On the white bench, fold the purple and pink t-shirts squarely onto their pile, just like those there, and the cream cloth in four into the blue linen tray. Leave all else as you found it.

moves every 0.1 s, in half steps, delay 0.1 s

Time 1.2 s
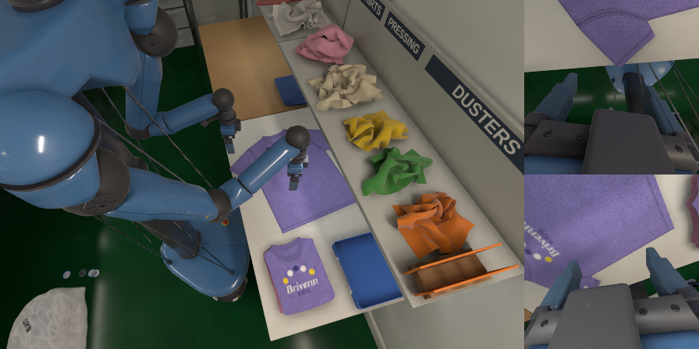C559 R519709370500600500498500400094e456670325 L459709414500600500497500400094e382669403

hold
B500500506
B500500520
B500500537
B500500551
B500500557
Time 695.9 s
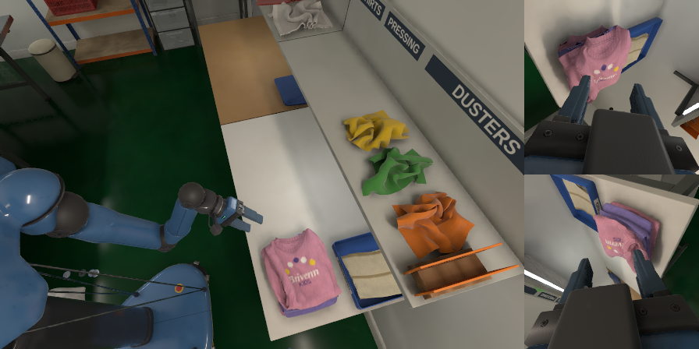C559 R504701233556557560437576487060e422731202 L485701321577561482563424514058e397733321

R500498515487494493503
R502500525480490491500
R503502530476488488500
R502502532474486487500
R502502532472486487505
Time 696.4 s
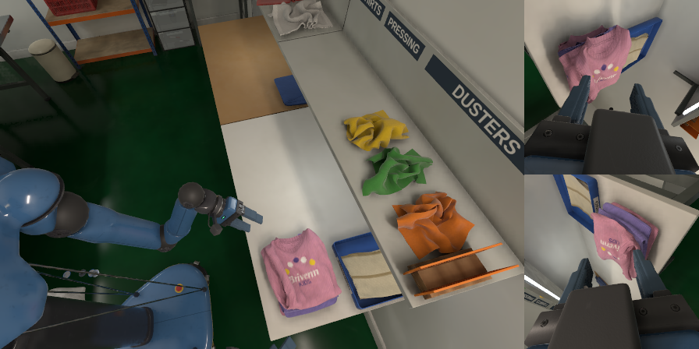C559 R504702239556562555445578469063e424731206 L485701321577561482563424514058e397733321

R502502532473488485500
R502502532473488485500
R504504532472486487500
R504506532474486487503
R504506532474488487500
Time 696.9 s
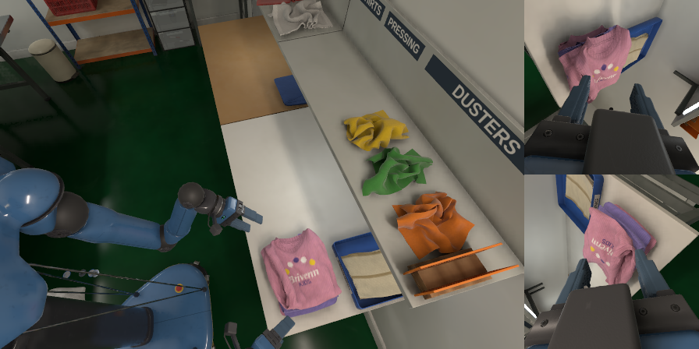C559 R506703248558568545460572443068e427729213 L485701321577561482563424514058e397733321

R504504532473488485500
R504504532473486485500
R506506532474486487500
R506506532474486489500
R506506534474486489503
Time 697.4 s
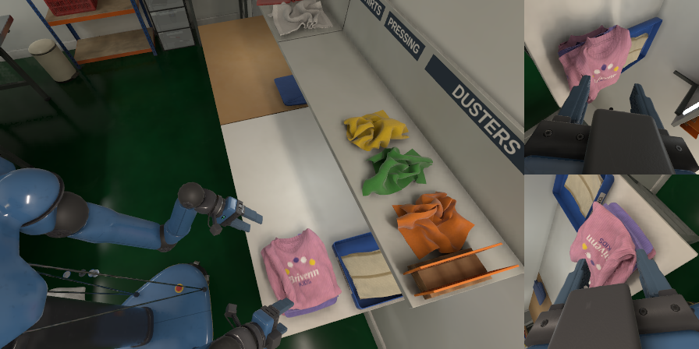C559 R507705257562571535477558422068e427728220 L485701321577561482563424514058e397733321

R506508534473484493500
R506510532474482496505
R506512532474480498500
R506512532474480498500
R508514533474482498500
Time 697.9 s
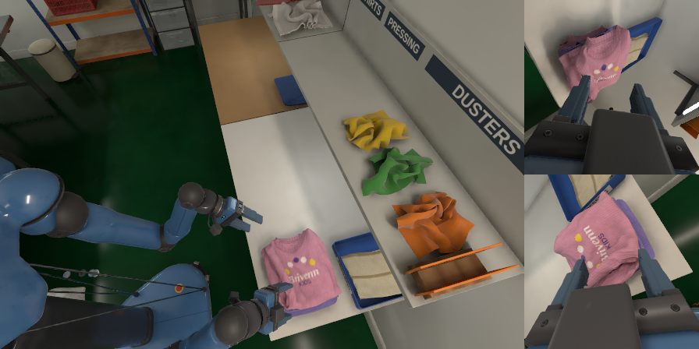C559 R509707266560576526495536407073e429725228 L485701321577561482563424514058e397733321

R508516533473482500500
R508516535473480500500
R508518535476480498503
R509518531478482497500
R508516527480484497500
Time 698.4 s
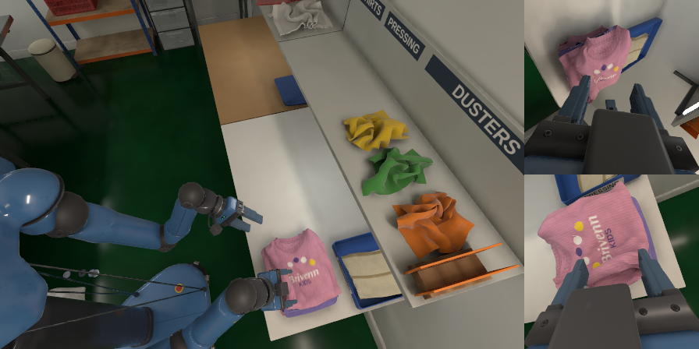C559 R512712275557580518511514402073e431722235 L485701321577561482563424514058e397733321

R505510520484488500500
R502506515488492499500
R500504508
R500502502
R500500498500500500500
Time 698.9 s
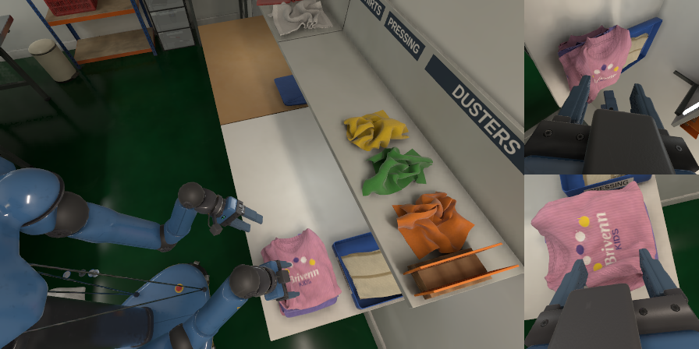C559 R513715280556582512521500402076e431720239 L485701321577561482563424514058e397733321

hold
R500500500
R506504501
R512508503
R516514504
